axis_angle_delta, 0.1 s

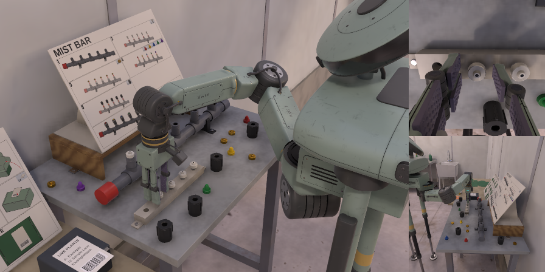R 582 92 50, 0 0 -100, 0 -100 0, 38. Base. Camera -32 819 798, 46 -71 -53, -84 -55 0

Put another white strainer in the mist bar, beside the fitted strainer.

position: 0.0 0.0 0.0; gripper: 1.3
